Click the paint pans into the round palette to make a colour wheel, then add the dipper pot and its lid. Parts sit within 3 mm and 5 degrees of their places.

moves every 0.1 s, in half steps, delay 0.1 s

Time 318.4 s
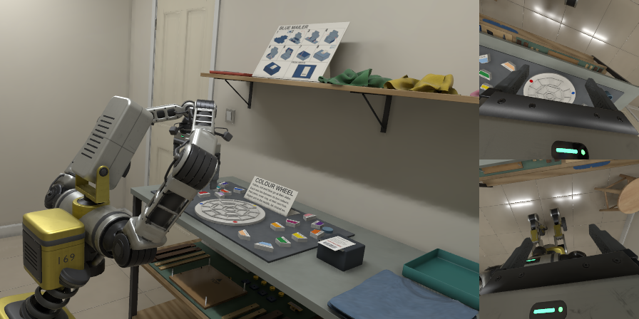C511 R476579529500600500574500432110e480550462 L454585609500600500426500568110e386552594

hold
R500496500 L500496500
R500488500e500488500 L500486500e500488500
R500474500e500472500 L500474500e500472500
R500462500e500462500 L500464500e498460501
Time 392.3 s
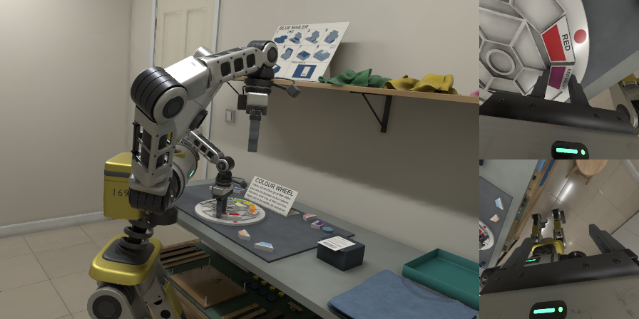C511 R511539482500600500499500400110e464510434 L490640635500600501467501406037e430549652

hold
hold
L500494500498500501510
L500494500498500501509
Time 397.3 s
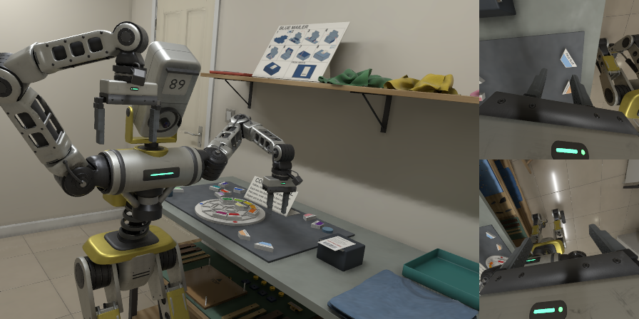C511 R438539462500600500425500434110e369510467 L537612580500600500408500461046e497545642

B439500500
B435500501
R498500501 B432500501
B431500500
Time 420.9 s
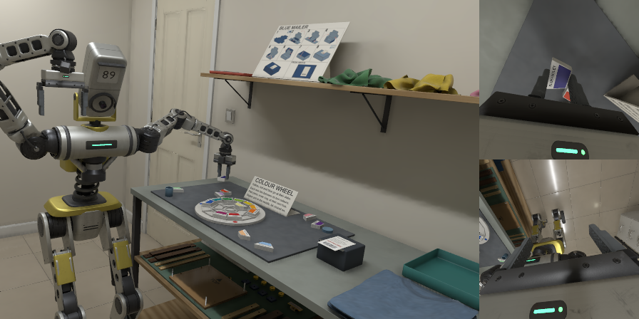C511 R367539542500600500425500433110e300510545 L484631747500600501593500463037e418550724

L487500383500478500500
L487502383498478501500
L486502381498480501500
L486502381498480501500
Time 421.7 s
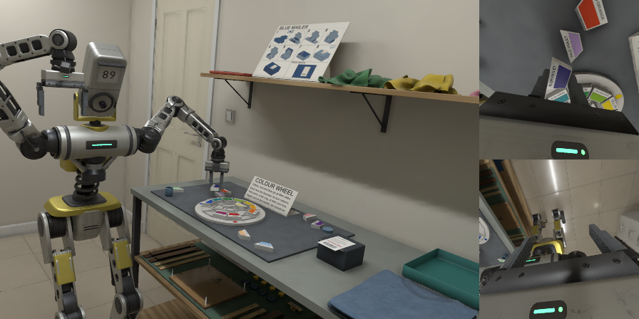C511 R367539542500600500425500433110e300510545 L478631696501600501600499493037e422538719

L487502383498478501500
L485500386498478501500
L486502389498480501500
L487504398500482500500
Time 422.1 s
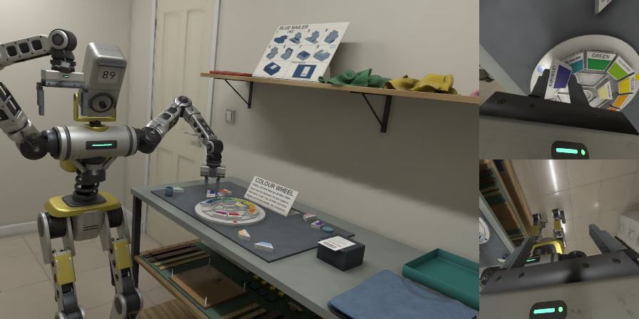C511 R367539542500600500425500433110e300510545 L475631670500600501600500509037e435539715

L492506421500484500500e557536488
L496506449498488501500
L499514475
L498520492
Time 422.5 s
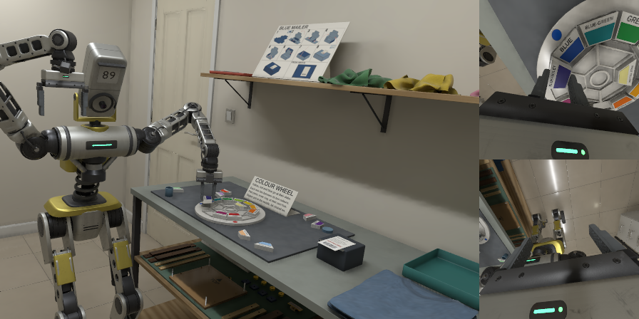C511 R367539542500600500426500433110e300510545 L473632655500600500598500519037e444545712

L498514501
hold
L500500500
hold
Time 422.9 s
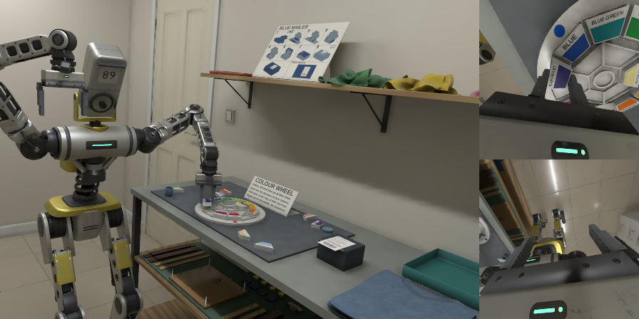C511 R367539542500600500425500433110e300510545 L473635655500600500598500519037e445546712

L502502499
L502510499
L500520500
L500522500
L500518500
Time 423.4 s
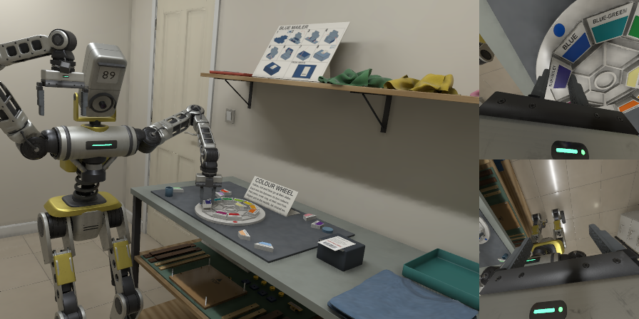C511 R367539542500600500425500433110e300510545 L473638655500600500598500519037e447547711

L500518500
L500522500
L500526500
L500534500e511528503
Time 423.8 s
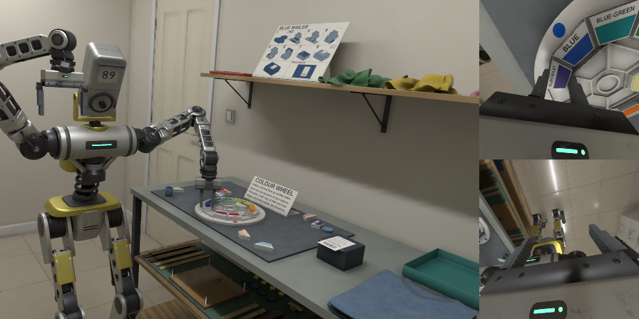C511 R367539542500600500426500433110e300510545 L473640655501600500598499519037e448548711

L500536500e511526501
L500530500e510516497
L500514500
L500498500
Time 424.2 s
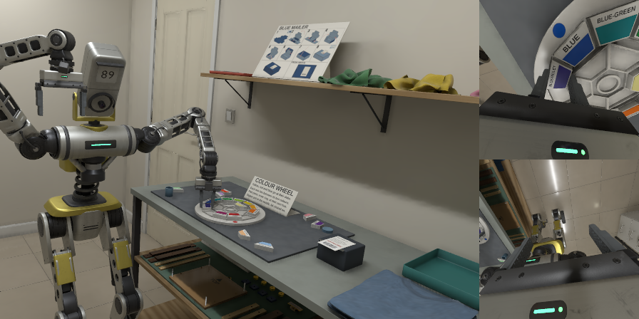C511 R367539542500600500425500433110e300510545 L473640655501600500598499519037e447550712

L500496500
hold
hold
hold
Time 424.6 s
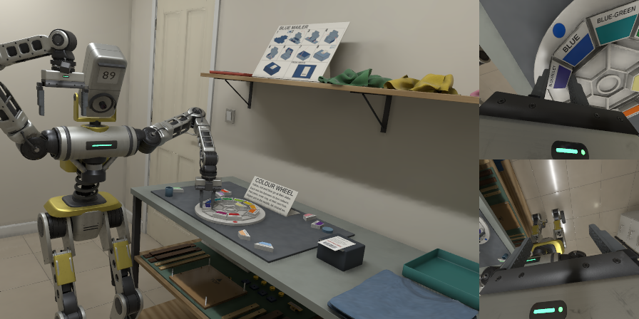C511 R367539542500600500425500433110e300510545 L473640655501600500598499519037e447550712

L500496500501500502510
L500496500500500500509
hold
hold
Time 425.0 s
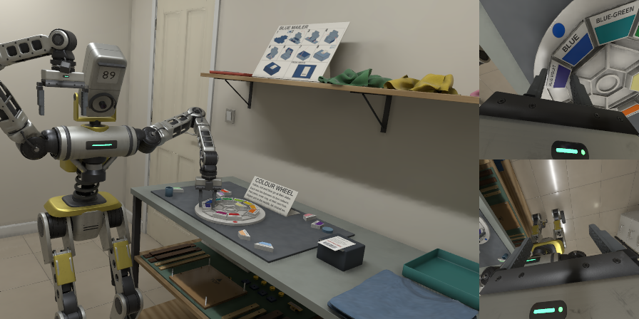C511 R367539542500600500425500433110e300510545 L473640655501600500598499519046e447549712

L500500500
hold
hold
L500480500
L501460498501502502505
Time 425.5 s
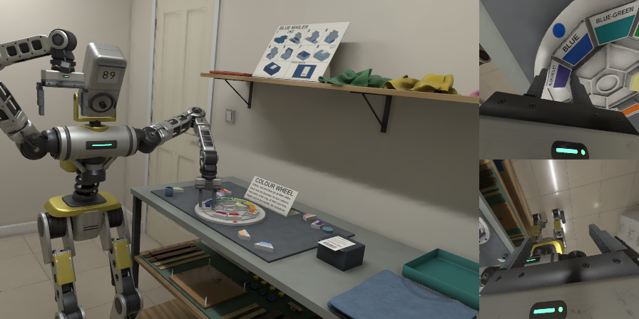C511 R367539542500600500425500433110e300510545 L473638655501600500598499519046e446549712

L511464482502514501500
L529480462502528501500
L549492438504546501500
L564496419506560498500
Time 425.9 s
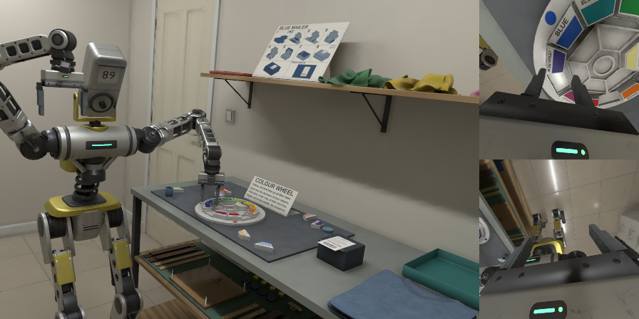C511 R367539542500600500425500433110e300510545 L479632647500600502600500498051e453555709

L571498406508568498500
L574500403508570498500
L573502401505572496500e561614397
L573500401505572494500
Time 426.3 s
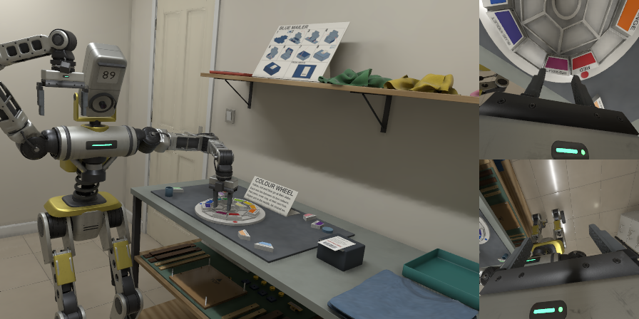C511 R367539542500600500426500433110e300510545 L495632626503600506585500448051e469582691

L575498401506572492500
L576502403506572492500
L576500403504574493500
L576500403502574491500
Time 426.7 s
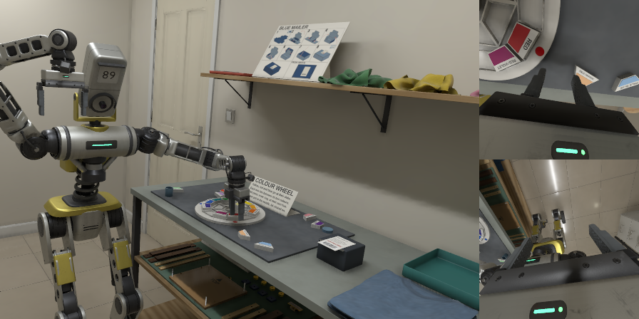C511 R367539542500600500425500433110e300510545 L511632605510599506546501411051e476592666

L578500402501572489500
L578502402501572489500
L574508405499570490500
L568516413497564490500
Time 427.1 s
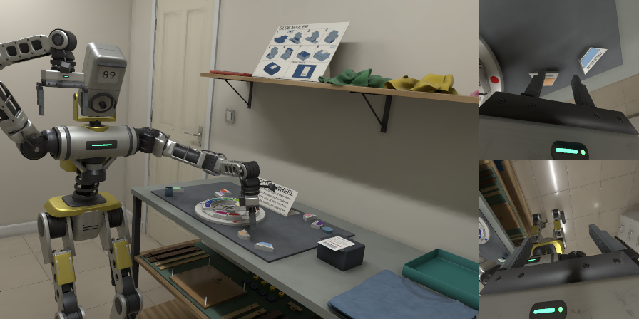C511 R367539542500600500425500433110e300510545 L526633584517599499494500400051e477589644

L556522434498550492500
L540524457498534492500
L524516481498516494500
hold
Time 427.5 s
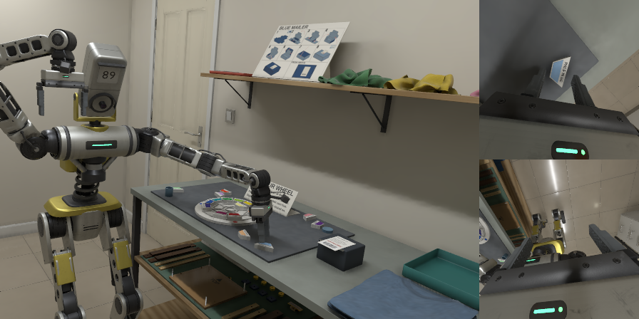C511 R367539542500600500425500433110e300510545 L534638574519598494467500405051e474586630

hold
hold
hold
hold
L501516502
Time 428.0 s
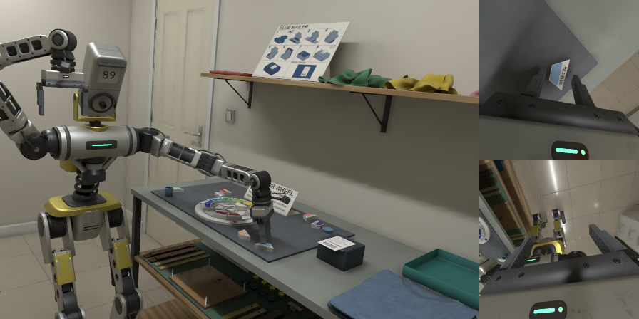C511 R367539542500600500425500433110e300510545 L535638574519598493468500405051e474586630

L499530502
L499530502
L498520501
L500510500
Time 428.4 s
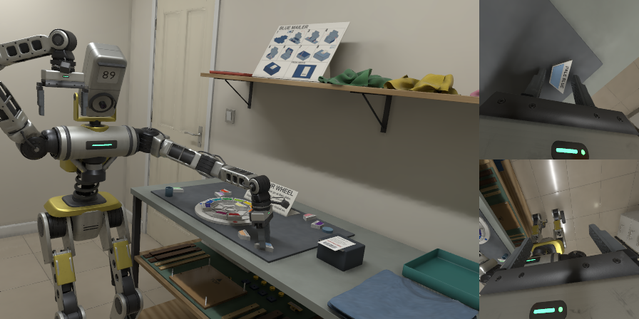C511 R367539542500600500425500433110e300510545 L535643574520598493468500405051e474589630

hold
hold
L499500498500500500460
L499500498500500500460
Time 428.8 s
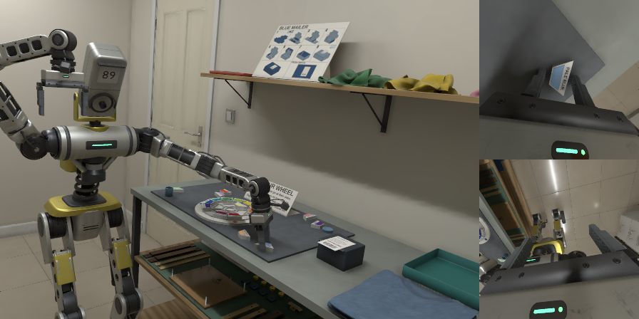C511 R367539542500600500425500433110e300510545 L535644574520598493468500405051e474589630

L500500500500500500460
L500500500500500500490
L500500500500500500490
L500500500500500500490
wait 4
L500476500
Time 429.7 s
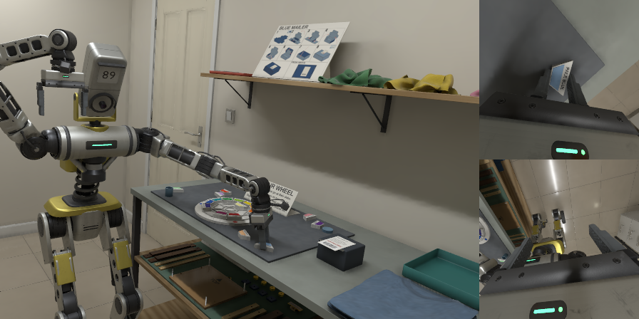C511 R367539542500600500425500433110e300510545 L535644574520598493468500405032e474589630

L497454503500502500500
L489446520500510500500
L479454542500520500500
L466466568500532500500
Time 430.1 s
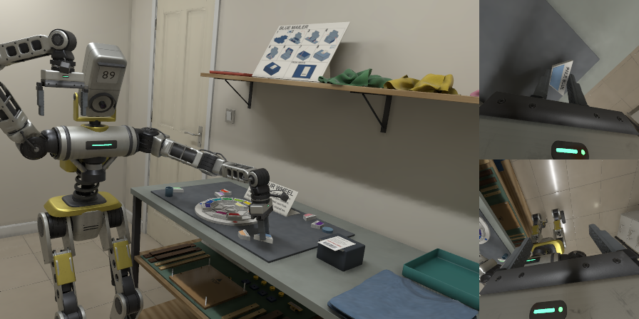C511 R367539542500600500425500433110e300510545 L532634578520598492461500408032e477587639

L453478589501544502500
L446490601501552502500
L443498606501554502500
L442500609501554502500
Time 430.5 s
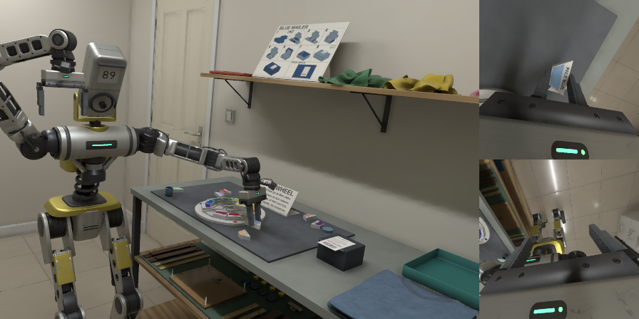C511 R367539542500600500425500433110e300510545 L521631599516598486431501428032e477588669

L440500609501556502500
L442500609501556502500
L442500609501556502500
L442500609499556502500
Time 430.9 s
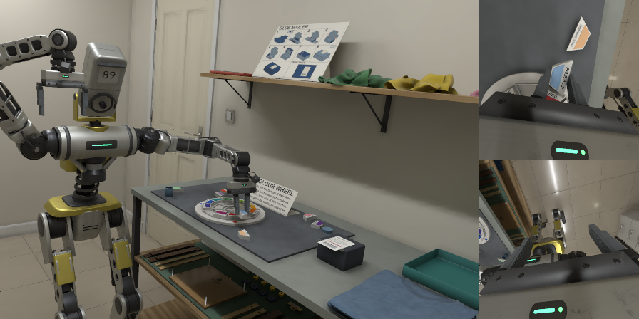C511 R367539542500600500425500433110e300510545 L509631623509598481408501462032e467576695

L442500609501556502500
L442500609501556502500
L442500609501554502500e425422555
L445502606500552500500e426440545
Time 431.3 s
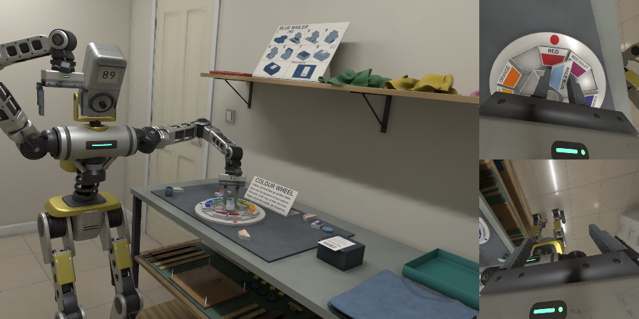C511 R367539542500600500426500433110e300510545 L496631646500598480400500502032e452557711

L449504598500550500500
L461506574501540502500
L475508549501526502500
L487516527501514502500
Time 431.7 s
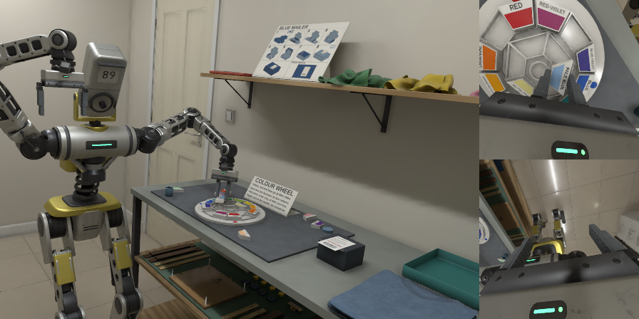C511 R367539542500600500425500433110e300510545 L487632663494598480405500531032e440550716

L496520509
L500514500
L500506500
hold
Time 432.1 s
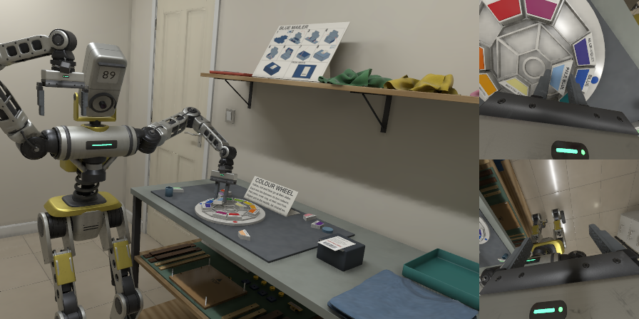C511 R367539542500600500425500433110e300510545 L486635664493598480406500533032e440550716

hold
L500510500
L500520500
L502522499
L502518499
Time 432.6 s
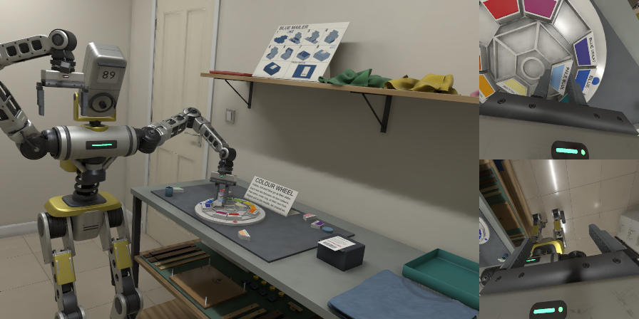C511 R367539542500600500425500433110e300510545 L486638664493598480406500533032e442551716

L500518500
L500522500
L499524498
L499532498
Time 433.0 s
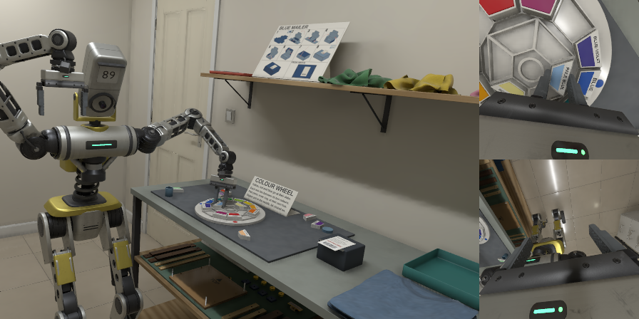C511 R367539542500600500426500433110e300510545 L487640664493598480406500533032e443551716

L499534498
L499530498
L499514498
L500498500
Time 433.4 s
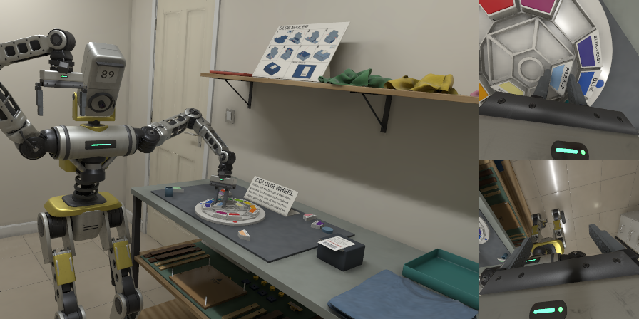C511 R366539542500600500425500433110e300510545 L487640664493598480406500533032e443551716

L500494500
hold
hold
hold
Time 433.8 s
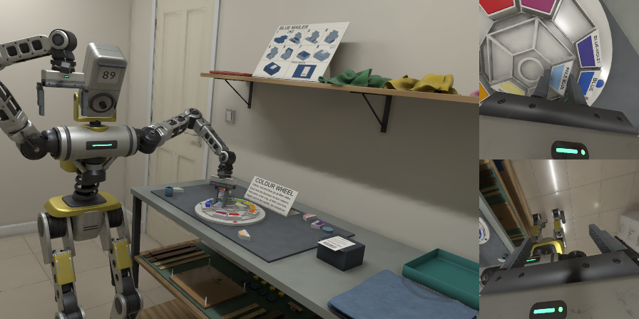C511 R367539542500600500425500433110e300510545 L487640664493598480406500533032e442551716

L500494500500500500510
L500494500500500500509
hold
hold
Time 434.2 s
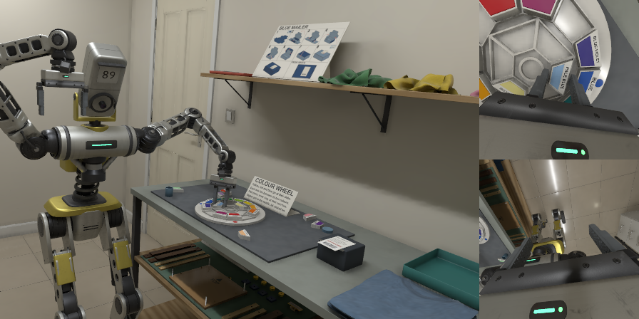C511 R367539542500600500425500433110e300510545 L487639664494598480406500533041e442551716

hold
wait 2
L500480500
L501460504500500500510
L498464523504490499500
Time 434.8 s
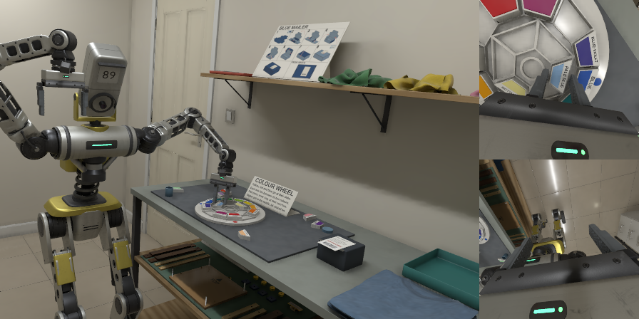C511 R367539542500600500425500433110e300510545 L487635665493598480406500533046e440550716

L497480547506478498500e464482513
L497490582510462499500
L495494610512450499500
L494496623515442500500
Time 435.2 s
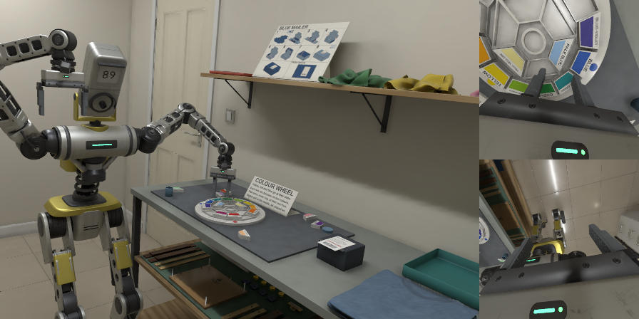C511 R367539542500600500425500433110e300510545 L486632681499599486400500507051e430544719

L493500627515440500500
L495510624515444502500
L494520614514448504500
L496528587511460503500
